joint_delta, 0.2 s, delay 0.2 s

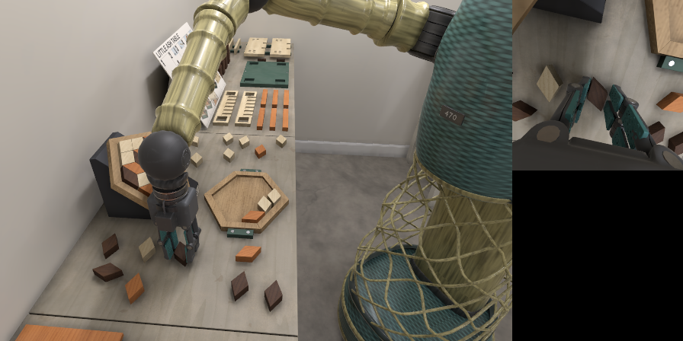R joints 107 19 53 83 112 63 -3, 845 -44 30, 0 0 -100, -83 56 0, 35. Torso joints 601. Base. Camera 900 472 584, -33 -74 -58, -92 40 0

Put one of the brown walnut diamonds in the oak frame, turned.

R507503502505502504501485 B500500500
